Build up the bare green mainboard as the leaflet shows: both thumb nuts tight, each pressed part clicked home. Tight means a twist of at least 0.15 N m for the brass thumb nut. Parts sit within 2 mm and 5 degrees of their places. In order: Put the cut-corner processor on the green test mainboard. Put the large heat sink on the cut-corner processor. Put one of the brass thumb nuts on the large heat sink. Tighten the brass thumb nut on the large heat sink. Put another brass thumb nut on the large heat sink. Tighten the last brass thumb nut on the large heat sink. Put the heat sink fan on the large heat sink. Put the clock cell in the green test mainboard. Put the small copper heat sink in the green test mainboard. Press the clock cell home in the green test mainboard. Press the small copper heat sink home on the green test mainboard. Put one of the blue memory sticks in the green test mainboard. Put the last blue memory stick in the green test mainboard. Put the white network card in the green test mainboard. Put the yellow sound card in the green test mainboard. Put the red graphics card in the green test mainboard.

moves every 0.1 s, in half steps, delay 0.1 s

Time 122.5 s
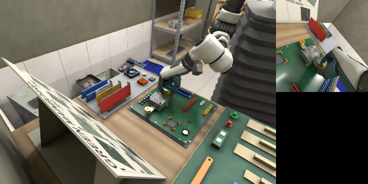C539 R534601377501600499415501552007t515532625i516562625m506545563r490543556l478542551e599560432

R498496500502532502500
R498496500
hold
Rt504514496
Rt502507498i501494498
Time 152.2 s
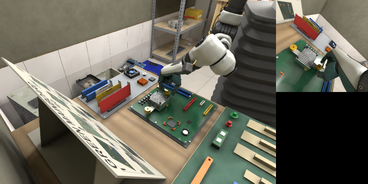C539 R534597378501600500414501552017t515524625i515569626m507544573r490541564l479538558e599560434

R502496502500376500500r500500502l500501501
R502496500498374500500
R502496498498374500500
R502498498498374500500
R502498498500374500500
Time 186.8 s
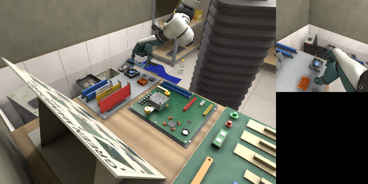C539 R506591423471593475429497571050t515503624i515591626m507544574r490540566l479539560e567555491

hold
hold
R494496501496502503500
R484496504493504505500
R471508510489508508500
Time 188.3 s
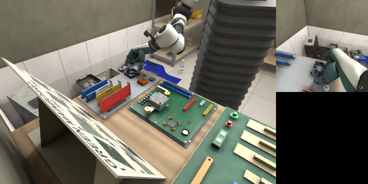C539 R498600425462587468434500576050t515503624i515591626m507544574r490540566l479539560e566554494

R502518498498500500500
R502520498
R504520497
R504518497
R502514500
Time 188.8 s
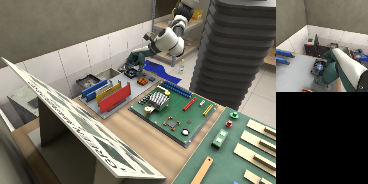C539 R498605425462587467434500576050t515503624i515591626m507544574r490540566l479539560e568555493

R500508500
hold
hold
hold
R502498500t500504500i500496500
hold
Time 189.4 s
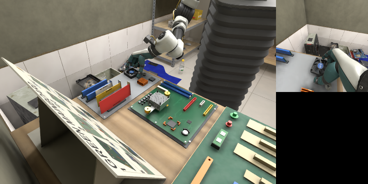C539 R498606425462586467434500575047t515504624i515589626m507544574r490540566l479539560e568555493

Rt500504500i500496500
Rt500504500i500496500
Rt500504500i500496500
Rt500504500i500496500
Rt500504500i500495500
hold
Rt499504500i499495500
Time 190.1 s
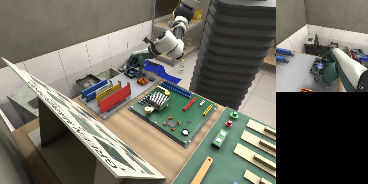C539 R498606425462586467434500575038t515510624i515582626m507544574r490540566l479539560e568555493

Rt499503500i500497500
Rt500509499i501491499m500500498r500500498l500500498
Rt501516498i502484498m500500497r500500497
Rt501517498i502483498m500500497l501500497
Rt501519498i501482498m500500497r500500497
Rm500500497r500500497l501501497
Ri501482497m500500497
Rm500500497r500500497l500500498
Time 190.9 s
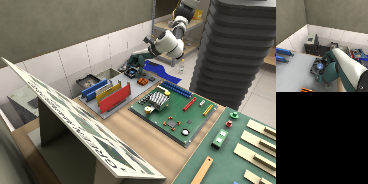C539 R498606425462586467434500575036t516511624i515580625m507544568r490540561l479540555e568555493

R502496498m500500497l500500498
R503484495m500500497r500501497l500500498
R507468491
R514452472500498500500t501519498m500500497l500501498
R523448450
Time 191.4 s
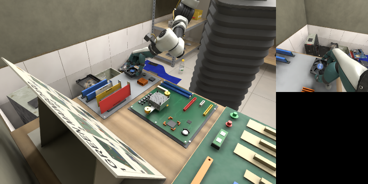C539 R499602423463587467434500575036t516511624i515580625m507544565r490541558l479540552e568555492

R533450424500496500500m500501498r499501499
R541456409500496502500
R546462400500494502500
R547468396500494500500r500501499l500501499
R547474396500494500500
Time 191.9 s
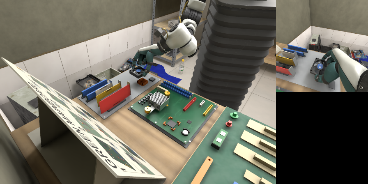C539 R509592400464587465431500572036t516511624i515580625m507545563r490542556l478542551e576557473

R547478396500494500500
R548482400500494500500
R546484402500494500500
R544488413500494500500
R539492421
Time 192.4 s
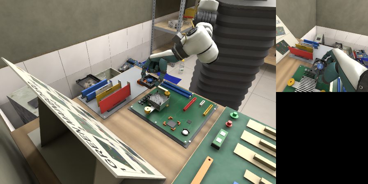C539 R518589379465587465428500570036t516511624i515580625m507545563r490542556l478542551e585553451

R531498437498496500500
R525500448
R519506465
R513506478
R507506491500498500500
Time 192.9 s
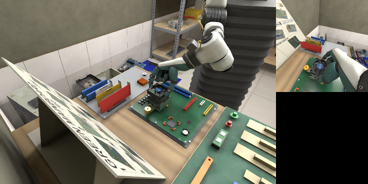C539 R524591367466587464427500568036t516511624i515580625m507545563r490542556l478542551e589549442

hold
hold
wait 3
R503496504
hold
hold
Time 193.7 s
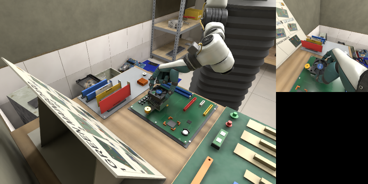C539 R524591367466587463426500568036t516511624i515580625m507545563r490542556l478542551e589549442

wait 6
R502498502
R502502502498500500500
R502506502
R502506502
R502504502
R502504502
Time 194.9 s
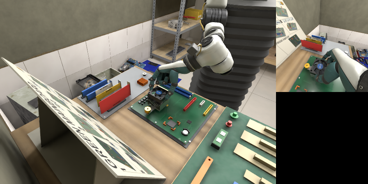C539 R524593367466586462426501568036t516511624i515580625m507545563r490542556l478542551e589549442

R502506502
R502508502
R502508502
R502510502
hold
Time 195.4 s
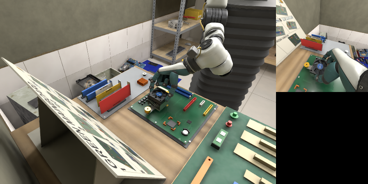C539 R524595367466586462426501568037t516511624i515580625m507545563r490542556l478542551e589549442

hold
hold
R502506500t502530495i502474495m500500501l500500501
R502514498t503539490i504465490r500501500
R502520498500500500500t503540490i504464490
R502524498i504463489m500500499l501500500
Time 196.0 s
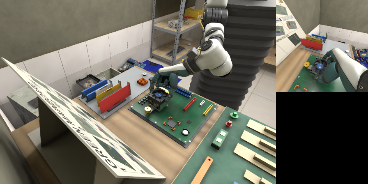C539 R524595367465586462426501568035t516512624i516580625m507545564r490543556l478542551e589548441

R501530496
R501536494
R501536496
hold
hold
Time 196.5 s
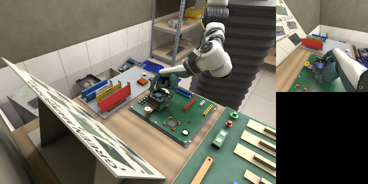C539 R524596366465585461426500568035t517513624i515580625m507545562r490543556l478542551e589548441

R500520500
R500508502
R501498504
R501490504
R503490504
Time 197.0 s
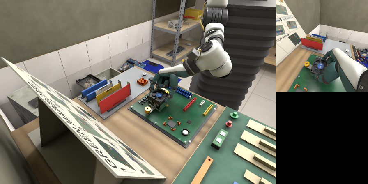C539 R524595366466586462426501567035t516512624i514580625m507545562r490543556l478542551e589549442

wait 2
R503492504t502530494i504471494
Rt500511499i501490499
Rt500499500i500501500
Rt500497500i499503500
Rt500496500i499505500
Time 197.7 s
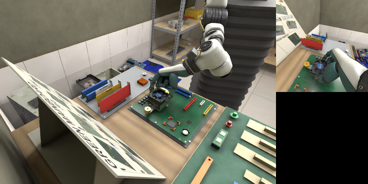C539 R524595367466586462426501568040t516508625i514582625m507545562r490543556l478542551e589549442

Rt500491499i500511500m500499505r500498503l501498502
Rt500493499i501507500m500499506r500497504l500499503
Rt499497500i501503500m500500506r500498505l501498505
Rt499502500i501499500m500500506l500499504
Rm500500506r500501504l500499502
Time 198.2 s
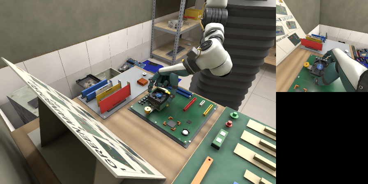C539 R524595367466586462426501568049t515502624i515589625m507544569r490540561l479540556e589549442

R502494502t500502500r500501503l500500502
R502480502500498500500r500500503
R501464506502496502500l500500502
R500458514507488503500
R498464525513478506500r500499501l500500501
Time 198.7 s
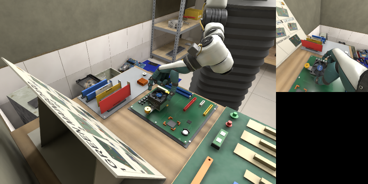C539 R524589368467587463423498564047t515504624i515589625m507544574r490541565l478540558e589550443

R495474533519470507500l501500501
R493480535521464507500
R493486535521464507500
R493490537522464509500
R495492535522464509500
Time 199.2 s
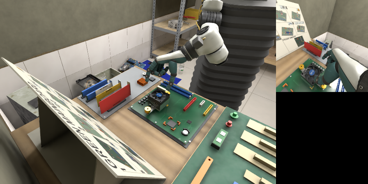C539 R522586377471591470409484538047t515504624i515589625m507544574r490540566l479540559e588555455

R495494535522462509500
R495496535522462509500
R495498535520464509500
R495498535520464509500
R495498533522464509500
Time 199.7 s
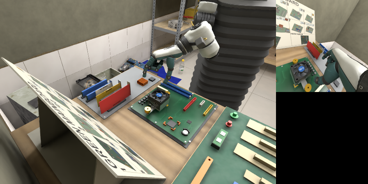C539 R520586385473593477404474506047t515504624i515589625m507544574r490540566l479540559e586559468

R497500533522464509500
R497502531520464509500
R497502533519464507500
R495502533521464507500
R495502531522464509500
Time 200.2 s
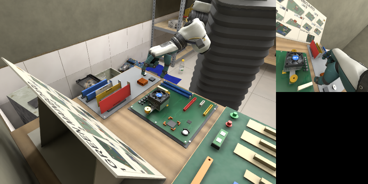C539 R519587392473595484408470476047t515504624i515589625m507544574r490540566l479540559e582559481

R495504531520462509500
R497504531520462509500
R497504533520462509500
R497504531520464509500
R497506531520464509500
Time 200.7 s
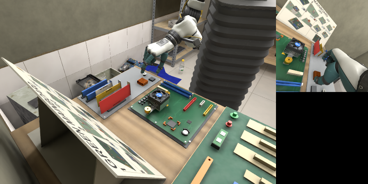C539 R518589400469595491423470444047t515504624i515589625m507544574r490540566l479540559e575557495

R498506531520464509500
R498506531520462509500
R497508531522462509500
R496508529520464509500
R497508531519464507500
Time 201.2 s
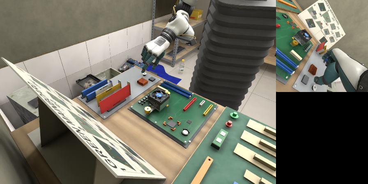C539 R516591408464593497446476419047t515504624i515589625m507544574r490540566l479540559e567552507

R497508531519462507500
R497510531519462507500
R497512531520462509500
R497512531517464508500
R497514531517464508500
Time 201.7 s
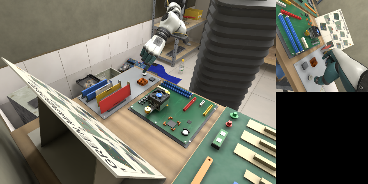C539 R515594416458591499475487404047t515504624i515589625m507544574r490540566l479540559e556542517

R496516527517466508500
R498516525515468506500
R497516521513474504500
R498516516509478505500
R499516510507484503500
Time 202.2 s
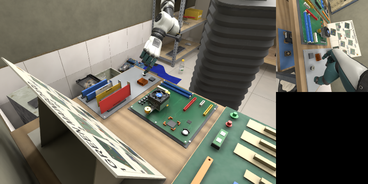C539 R514598421454589498499498400047t515504624i515589625m507544574r490540566l479540559e549534522

R501516508504490501500
R501510504
R502504500502498500500
hold
hold
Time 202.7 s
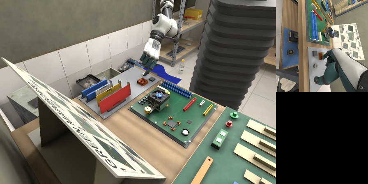C539 R514601423454589498504500400047t515504624i515589625m507544574r490540566l479540559e550534522

hold
hold
hold
R501498496
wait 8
R502502498t500511500i500489500
R502504498t500513500i500487500
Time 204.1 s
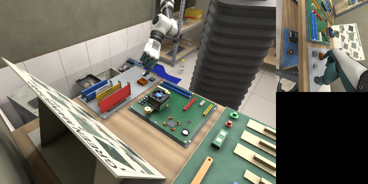C539 R513601422454589498504500400044t515506624i515587625m507544574r490540566l479540559e550534522

R502506498t500512500i500488500
R502506498t500510500i500489500
R502506498t500509500i500495500
R502506498i500495500
R502506498t500502500i500497500
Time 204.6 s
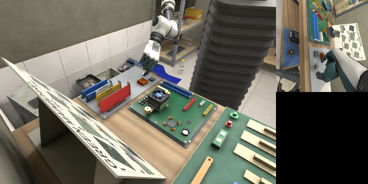C539 R514603422454589498504500400019t515524624i515571625m507544574r490540566l479540559e552536521

R502506498t500501500i500496500
R500506500t501513497i502485497m500500498r500501498l500500499
R500506500t501507499i501493499m499500500r500501500l500499500
R502506498500500502500t500498500i500503500r500500501
R502506498
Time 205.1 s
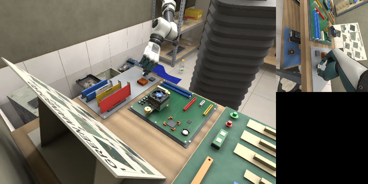C539 R513605422453588498504500400008t516530623i516563624m506544573r490540565l479539559e553538520

R502506498i499507501
R502504498t500498501
R502502498
hold
hold
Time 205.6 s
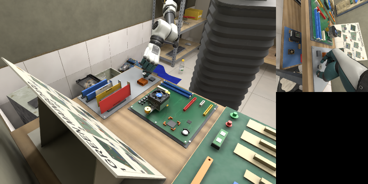C539 R513606422453588498504500400017t515524625i515569625m506544574r490540566l479539559e555539520

hold
Rt500506500i500496500
hold
Rt500506500i500496500
Rt500505500i500496500
Rt500505500i500496500
Rt500505500i500495500
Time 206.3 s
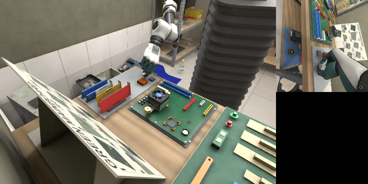C539 R513606422453588498504500400007t515532625i515564626m506544574r490540566l479539559e555539520

Rt500503499i500497499
Rt501507497i501493497m500500498r500500498l500501498
Rt501509497i501492497m500500497r500500497l501500497
Rt501510497i501491498
Rm500500497r500500497l501501497
Rm500500497r500500497l501500497
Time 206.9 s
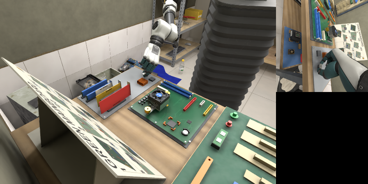C539 R513606422453588498504500400006t515533624i516564625m506544571r490540563l479539556e555539520

Rt500508498m500500497
Rm500500497r500500497l500500498
hold
R502496498m500500497r500500497l500501498
R505484493500498500500
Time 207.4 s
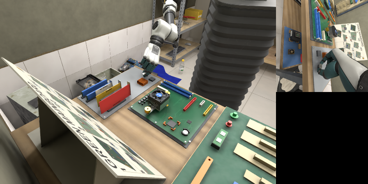C539 R513606422453588498504500400006t515533624i516563626m506544567r491540559l479540553e555539520

R508472483500496500500m500500497r499501498l500501499
R514460459502490498500
R521458436502484498500
R529456413501478496500m500501499r500501499l500501499
R534458402501476496500
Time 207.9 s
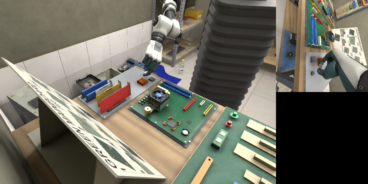C539 R517598412455589494514501401006t515533624i515563626m506544564r490541557l479541552e553541514

R537460393501474496500
R538462391502472498500r500502499
R538466391500472498500
R539470393500472498500
R537474393500472498500
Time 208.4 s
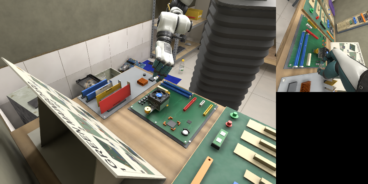C539 R525591386459590485535501406006t515533624i515563626m506545563r490543556l478542551e560551490

R536478391500472500500
R536482391500472500500
R538486391498472500500
R538490391498472500500
R539498393498472502500
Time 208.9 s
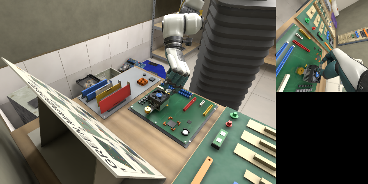C539 R534587360464590476555500417006t515533624i515563626m506545563r490543556l478542551e568552462

R539508395498472502500
R536520402498472502500
R532530416496478503500
R526540431496482503500
R518548457498488502500
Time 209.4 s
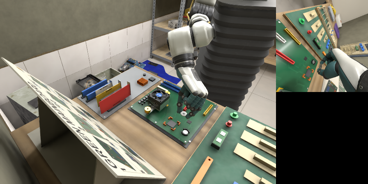C539 R542595336468589468572500430006t515533624i515563626m506545563r490543556l478542551e574543439

R510546474
R507538491500496500500
R506526497498498500500
R502514502
R502504502
